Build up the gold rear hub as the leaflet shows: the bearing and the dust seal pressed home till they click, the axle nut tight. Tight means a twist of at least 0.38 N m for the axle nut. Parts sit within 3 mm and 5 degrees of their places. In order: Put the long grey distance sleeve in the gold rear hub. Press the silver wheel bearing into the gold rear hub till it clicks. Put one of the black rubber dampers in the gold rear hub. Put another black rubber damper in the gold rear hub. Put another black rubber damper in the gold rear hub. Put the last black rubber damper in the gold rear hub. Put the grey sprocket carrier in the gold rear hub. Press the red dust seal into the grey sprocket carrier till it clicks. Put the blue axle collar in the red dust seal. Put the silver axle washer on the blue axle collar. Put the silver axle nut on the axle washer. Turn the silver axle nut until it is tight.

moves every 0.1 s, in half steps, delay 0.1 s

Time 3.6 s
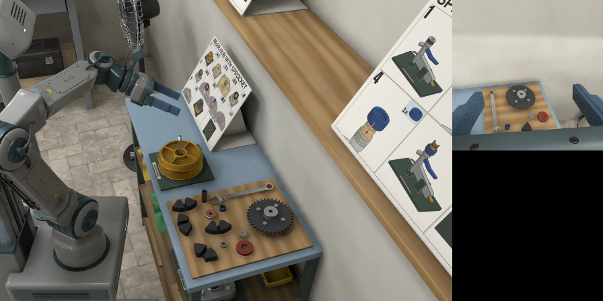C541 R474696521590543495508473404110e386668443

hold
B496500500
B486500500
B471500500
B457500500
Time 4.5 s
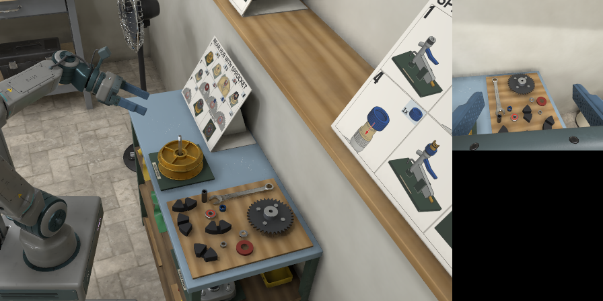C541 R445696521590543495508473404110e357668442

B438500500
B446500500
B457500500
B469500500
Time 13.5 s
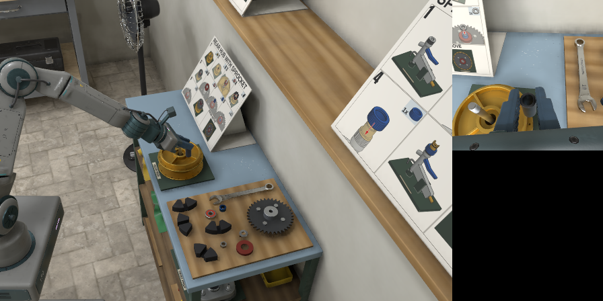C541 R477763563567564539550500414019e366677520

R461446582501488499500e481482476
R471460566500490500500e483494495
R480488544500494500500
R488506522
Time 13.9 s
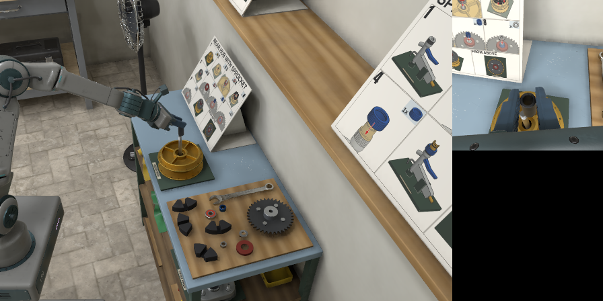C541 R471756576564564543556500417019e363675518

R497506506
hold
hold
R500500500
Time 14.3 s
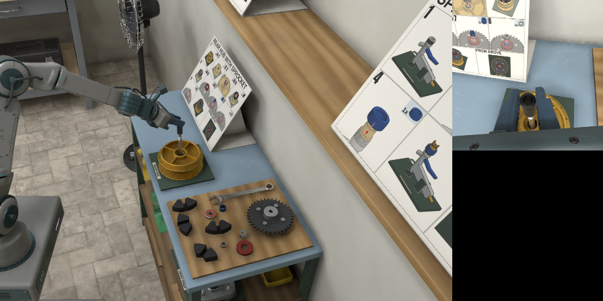C541 R470756577564564543556500417019e363675518

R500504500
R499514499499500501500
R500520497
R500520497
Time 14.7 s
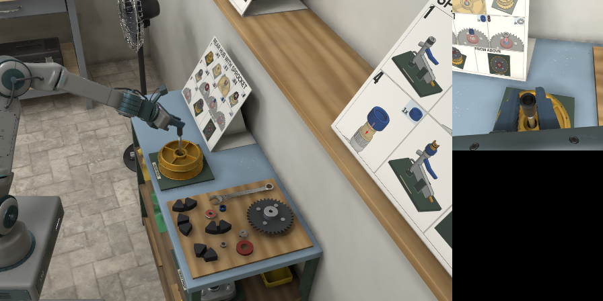C541 R470759577564564543556500417019e364675518

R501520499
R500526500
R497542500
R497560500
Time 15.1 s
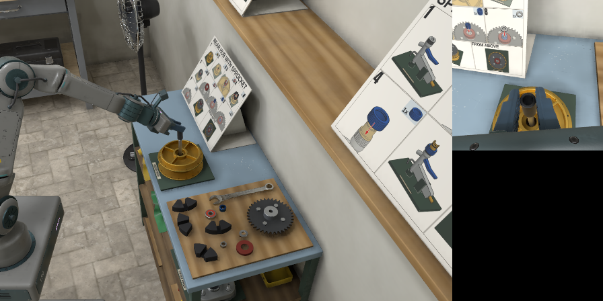C541 R470765577563564543556500417019e365678522

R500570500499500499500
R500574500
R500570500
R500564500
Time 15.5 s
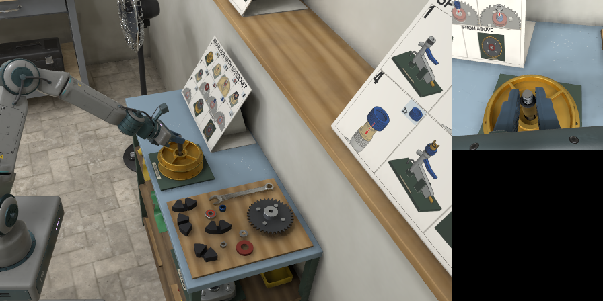C541 R470779577564564542556499417019e362689537

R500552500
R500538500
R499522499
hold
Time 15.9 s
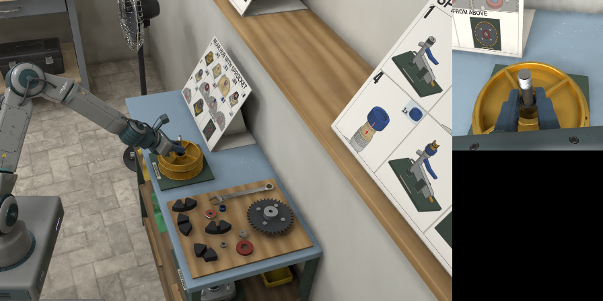C541 R470788577564564542556499417019e362696544

hold
hold
R500500500500498500515
R500500500500498500510
R501500499500500500500
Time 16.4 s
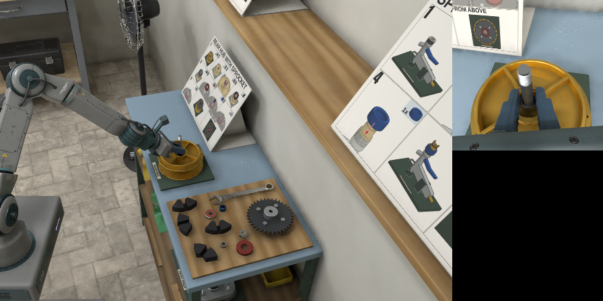C541 R470788577564564543556499417034e362696544

hold
hold
hold
R487488490
R473478480
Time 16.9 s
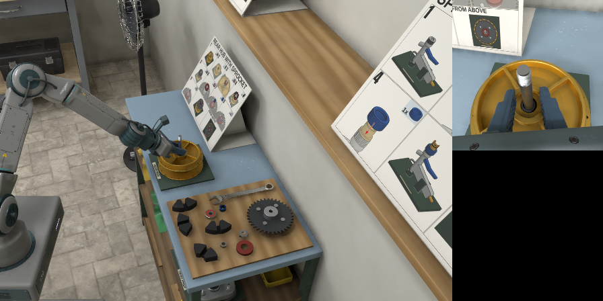C541 R470787576564564543556499417029e362696544

R464466466
R468468453500502500500
R497482436500508500500
R532500423501512501520
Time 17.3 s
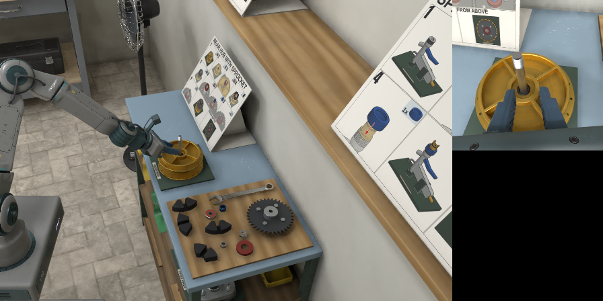C541 R464781567565564541554499416029e357689538

R556512415500514500500
R563514410500514500500
R558514409500514500500
R561514409500516500500
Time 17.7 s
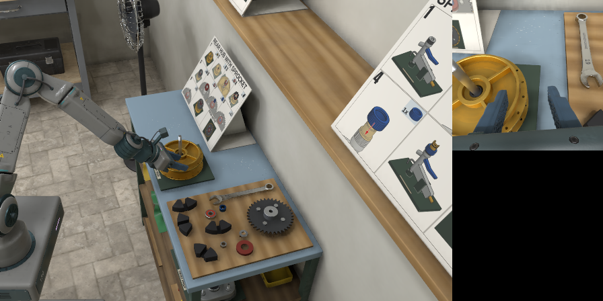C541 R476784549569564535546500411049e367691538

R561516409500516500500
R560514411500516500500
R560514408500514500500
R560514411500514500500
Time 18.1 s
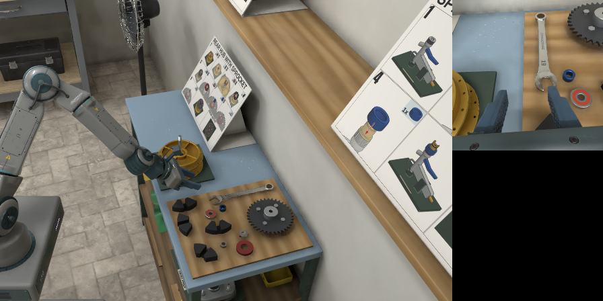C541 R488787531572564528536500407049e379695537

R556522418500514500500e564534497
R546530431500512500500
R528536455
R514534480500504500500
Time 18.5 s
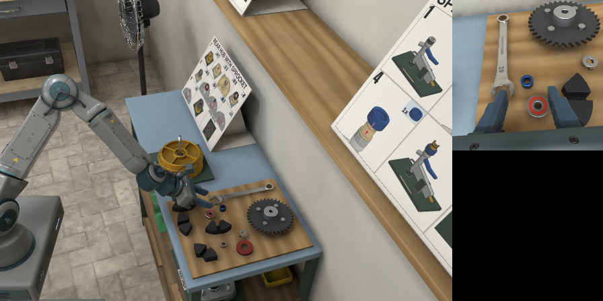C541 R497793517573564522529500404049e391702536

R504522496
hold
hold
hold
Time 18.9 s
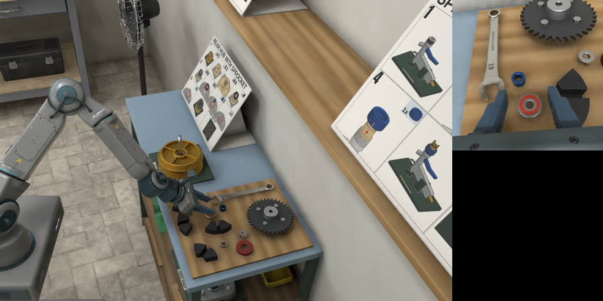C541 R498796516574564521528500404049e392704537

R504516501
R510532501
R510542501
R504536498
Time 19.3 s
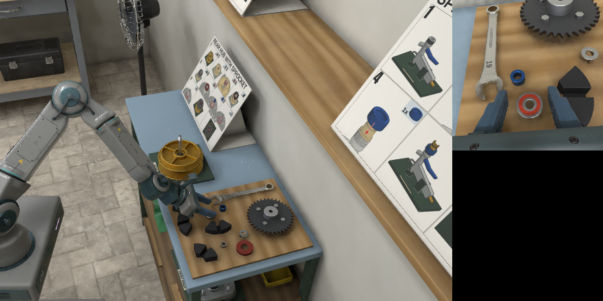C541 R499801516574564521528500404049e395709539

R499522499
R500508500
hold
hold
R500500500500500500460
